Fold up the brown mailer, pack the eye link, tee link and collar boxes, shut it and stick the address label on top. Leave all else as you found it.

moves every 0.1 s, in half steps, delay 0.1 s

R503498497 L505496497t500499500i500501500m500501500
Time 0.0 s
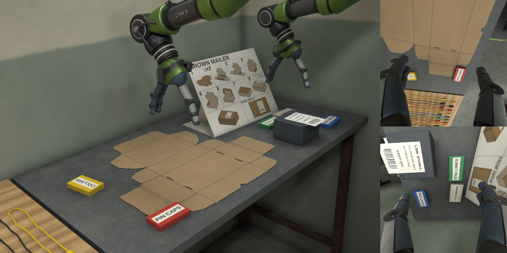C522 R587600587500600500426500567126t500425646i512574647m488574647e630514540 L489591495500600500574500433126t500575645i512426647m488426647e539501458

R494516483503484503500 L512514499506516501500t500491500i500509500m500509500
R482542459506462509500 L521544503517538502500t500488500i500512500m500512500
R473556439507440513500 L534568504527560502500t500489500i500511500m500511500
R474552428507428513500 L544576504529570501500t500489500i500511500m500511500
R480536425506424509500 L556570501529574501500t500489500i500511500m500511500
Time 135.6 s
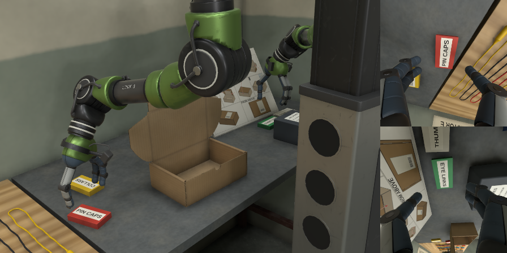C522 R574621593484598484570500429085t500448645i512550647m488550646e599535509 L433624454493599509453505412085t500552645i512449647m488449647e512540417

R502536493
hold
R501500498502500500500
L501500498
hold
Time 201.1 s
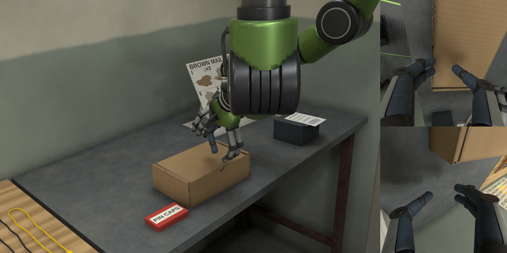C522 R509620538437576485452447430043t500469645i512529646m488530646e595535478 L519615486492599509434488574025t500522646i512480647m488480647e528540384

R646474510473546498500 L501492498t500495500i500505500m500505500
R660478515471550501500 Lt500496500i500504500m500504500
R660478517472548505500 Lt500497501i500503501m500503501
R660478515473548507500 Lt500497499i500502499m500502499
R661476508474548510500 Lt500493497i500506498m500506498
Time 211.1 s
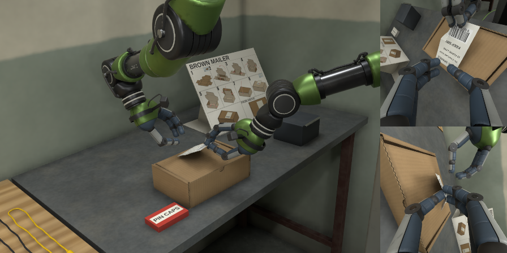C522 R513613485422539549484412545000t500495645i512506646m488510645e632539454 L492610499564572528479551416012t500515645i512485647m488486646e504528430

R508532490487500489500 L548536519510500508500
L529540507
R501508498 L512540499
L503534497
L501522498
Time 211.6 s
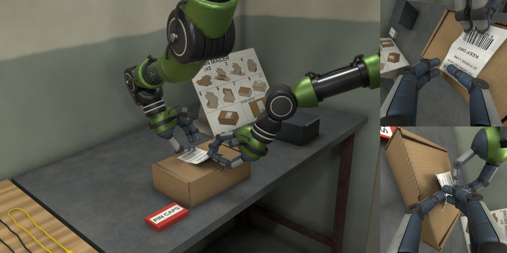C522 R515618483425547546479416550000t500495645i512506646m488510645e630539454 L499618502561573532477554419012t500515645i512485647m488486646e506528431

L501512498
Lt500504502
Lt500506503
Lt500508503
hold
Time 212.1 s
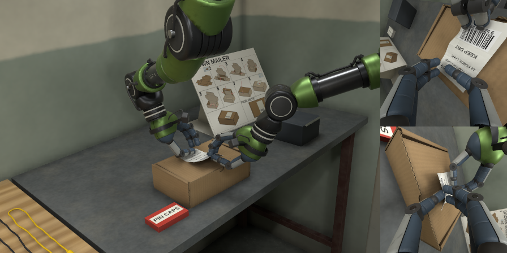C522 R515618483425547547479416550000t500495645i512506646m488510645e630539454 L499620502561573532477554419008t500510643i512485647m488486646e506528432

Rt500503499i500496499m500498499 L502496501498500507500t500510504
Rt500501500i500499500m500500501 L504480501492504518500t500511504
R500498500t500498500i500502500m500502500 L518470488489504523500t500511504
R497496503t500497500i500503500m500503500 L536470462492504518500t500509503
R495494505t500496500i500504500m500504500 L544484450t500501500
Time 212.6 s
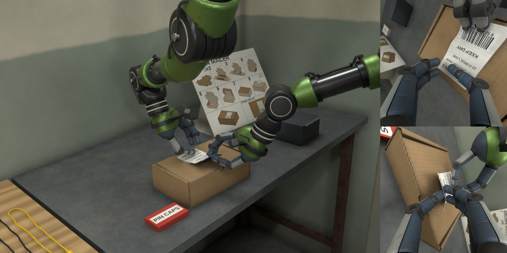C522 R514618484425547546479416550000t500493645i512508646m488511645e630540454 L501616500554580527470548417019t500521647i512485647m488486646e511532427

R494492508t500490500i500507500m500507500 L535504459t500495498
R495494505t500489500m500505501 L517518477
Rt500489500m500502501 L506526492
Rt500492500i500503501 L501524498
Lt500499500
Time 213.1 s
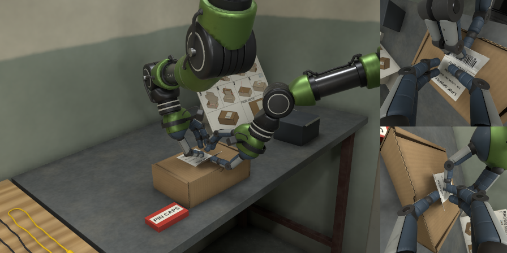C522 R514617485425547546479416550016t500482645i512514646m488517646e629540454 L506619495553581527469547417014t500516645i512485647m488486646e515534422

R505500495
R515498486t500498501
R523498478t500500501 Lt500504502
R532498472t500503500
R536498469t500504499 Lt500506502
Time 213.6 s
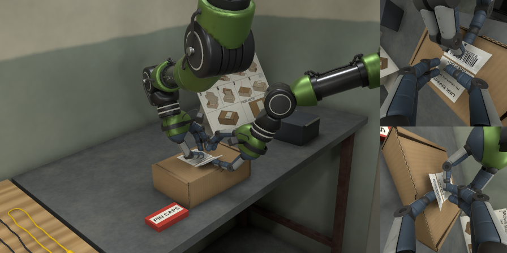C522 R515617483425547547479416550022t500477646i512516647m488516647e632539454 L506620495553581526470547417009t500512644i512485647m488486646e514534422

R538498468t500505499 Lt500507503
R538496468t500506499 Lt500508503
R536496469t500506499
R531498474t500506498 Lt500509503
R520498483t500506498 Lt500510503
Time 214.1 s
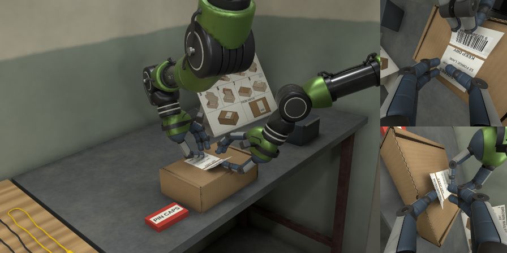C522 R522617478425547547479416550019t500480647i512516647m488516647e638538455 L506619495553581526470547417009t500512644i512485647m488486646e515534422

Rt500506497
R506496492t500506497 Lt500511503
Lt500511504
Lt500512504
R503498497t500501500 L499498496499502504500t500522503i500492500m500491500
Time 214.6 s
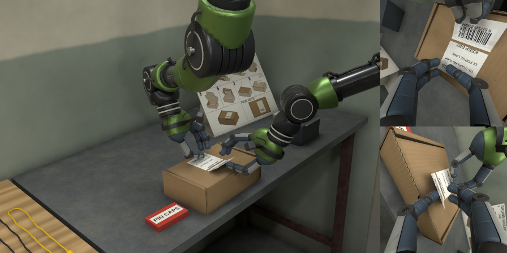C522 R524617476425547547479416550013t500485644i512516647m488516647e639538455 L506619495553581526470547417010t500513644i512485647m488486646e514534422

R497500503t500498501 L498484492498504509500t500533501i500483500m500483500
Rt500497501 L496476483496510517500t500545498i500476500m500476500
L495482472492516527500t500552494i500473500m500473500
L496492466490522535500t500547492i500476500m500475500
L497500462491524539500t500536492
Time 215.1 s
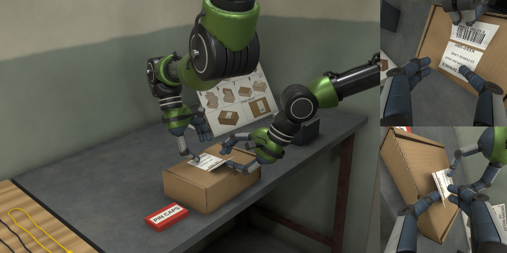C522 R523617477425547546479416550015t500483645i512516647m488516647e639538455 L505615492543588519457539419087t500559643i512456647m488455647e518536418

L497502462491524539500t500519496
L495500464491524539500t500501500
L494496466489524540500t500482506m500499500
L496496466489524540500t500478507
L496496466489524540500t500482505
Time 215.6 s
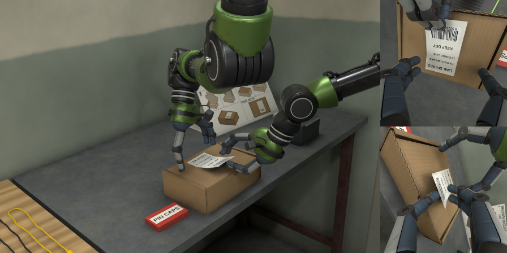C522 R523617477425547546479416550015t500483645i512516647m488516647e639538455 L503616485521598507436519425104t500568642i512448647m488447647e523538412

L498496466491526539500t500490502
L497500470492522533500
L498504482
L500512492498504509500
R500500500 L500518498
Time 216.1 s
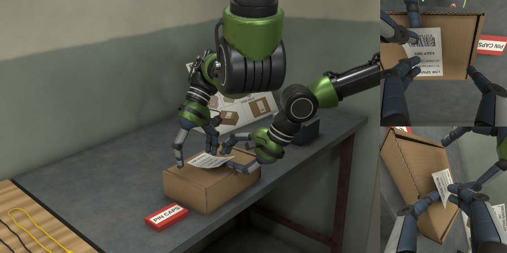C522 R524617476425547546479416550015t500483645i512516647m488516647e639538455 L502616479498600500424498435090t500555645i512448647m488447647e526539408

L501524498
L501526498
L501524498
L501520498
L501516498
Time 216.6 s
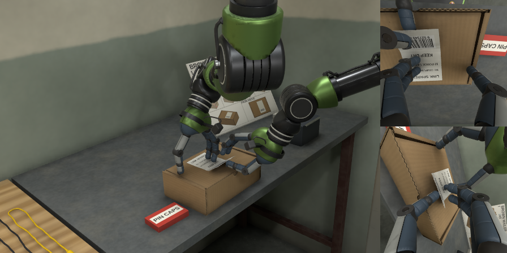C522 R523617477425547546479416550015t500483645i512516647m488516647e639538455 L502620479498600500424498435090t500554645i512448647m488447646e526538409

Li500499500
Li500498500
L499514496497500503500
R502500500 Li500497500
R507498494 Lm500499501
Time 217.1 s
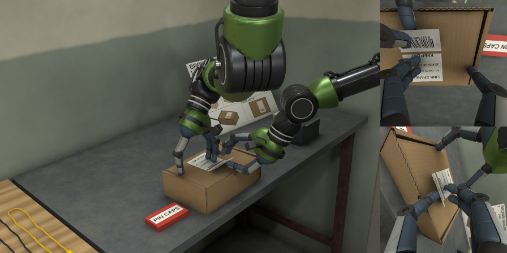C522 R524617476425547547479416550015t500483645i512516647m488516647e639538455 L502621479499600502424501435089t500554645i512448646m488448646e526539408

R514498490 Lm500499501
R518498488
R519500487
R519500487 Li500497500m500499501
R518500488 Li500497501
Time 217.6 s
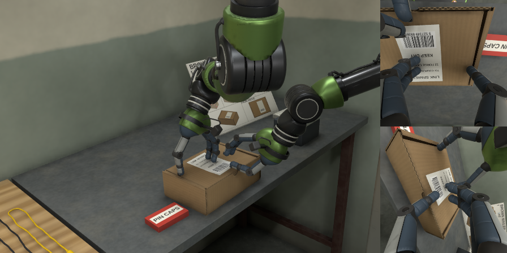C522 R527617474425547547479416550015t500483645i512516647m488516647e642537456 L502621479499600502424501435090t500554645i512448646m488447646e526539408

R518498488 Li500496501
R516500490 L501512498m500498502
R511500493
hold
hold
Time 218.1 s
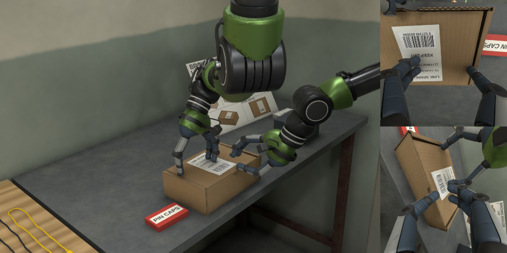C522 R530617472425547547479416550015t500483645i512516647m488516647e645536457 L502621479499600502424501435090t500554645i512447647m488447647e526539408

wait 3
R499500502
hold
Li500496499
Lm500497500
hold
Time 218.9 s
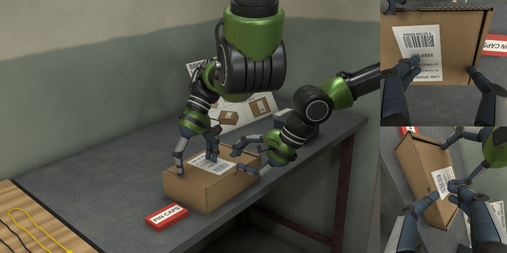C522 R530617472425547547479416550015t500483645i512516647m488516647e645536457 L502621479499600503424501435091t500554645i512445647m488448647e526539408

Li500501500
R504500499500498498500t500495501i500505500m500504500 L501510498i500503500
R524494496503490495500t500487501i500513500m500513500 L499494496
R548488495508480492500t500479500i500521500m500521500 L501478494495498503500i500503500
R568482492512472489500t500482500i500518500m500518500 L516470480m500497501
R576476492512470489500 L533472467m500501500
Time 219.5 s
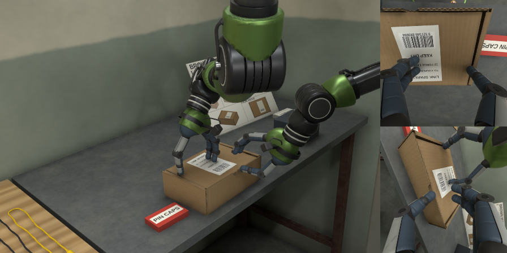C522 R534616472423548542473416547045t500468646i512530647m488530647e651534456 L502619479498600501424499435092t500554645i512447646m488445647e526539407

R577466496510476491500 L544488454m500502500
R576458506507484494500 L543502455
R572448516 L529516468m500502500
R568442525 L513524485
R565438530502500500500 L503526495
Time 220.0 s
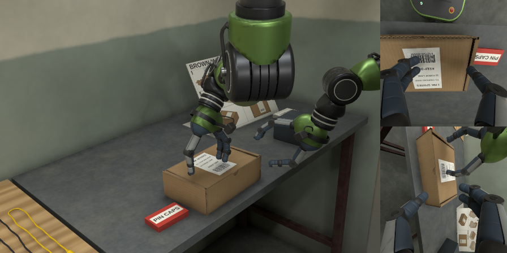C522 R550607473421550534462415537059t500461646i512538647m488538647e666526448 L510618471497600500424498435091t500554645i512447646m488446647e528540400

R560440529 L500524498
R544458518
hold
L499510496i500499501
hold
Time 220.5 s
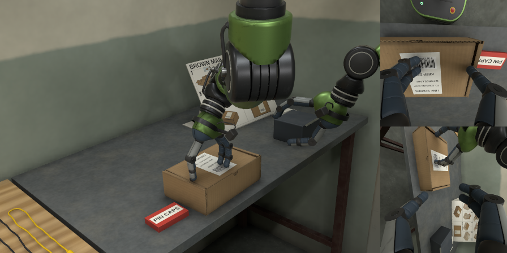C522 R560598477421550534462415537060t500461646i512538647m488538647e670521434 L510621471498600501424499435090t500554645i512447646m488447646e528540400

R499500502
hold
hold
L500486498
L500464498
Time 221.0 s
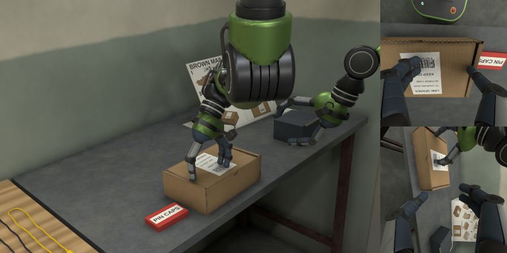C522 R560598477421550534462415537060t500461646i512538647m488538647e670521433 L510621471499600501424500435090t500554645i512447647m488447647e528540400

L500436498503500497500
L500420498512500489500
L497410495520500481500
L497404495523500476500
L497402495526500473500
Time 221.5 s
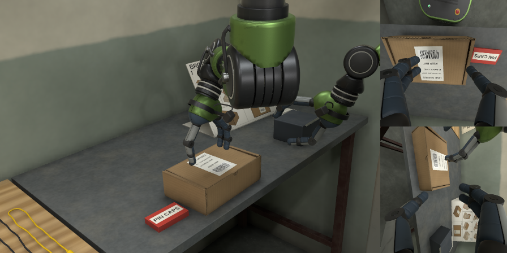C522 R560598477421550534462415537060t500461646i512538647m488538647e670521433 L510602471509599512425515435090t500554645i512446647m488447647e528540392

L497408497526500473500
L497436497518500481500
L500466498
hold
hold
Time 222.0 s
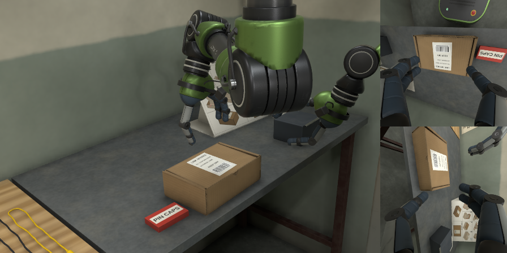C522 R560598477421550534462415537060t500461646i512538647m488538647e670521433 L510592471519596522427529438090t500554645i512446647m488447647e529540386

hold
hold
hold
L500502498
hold
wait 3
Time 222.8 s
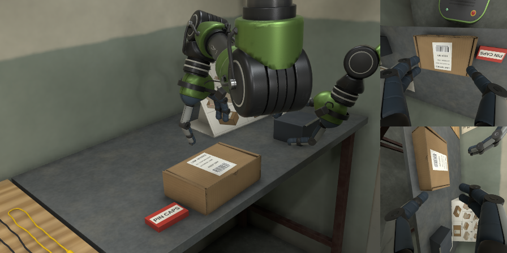C522 R560598477421550534462415537060t500461646i512538647m488538647e670521433 L510592471519596522427529437090t500554645i512446647m488447647e529540386

hold
hold
hold
hold
hold
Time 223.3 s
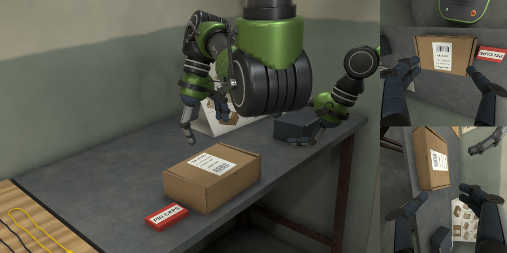C522 R560598477421550534462415537060t500461646i512538647m488538647e670521433 L510592471519596522427529437090t500554645i512446647m488447647e529540386

done
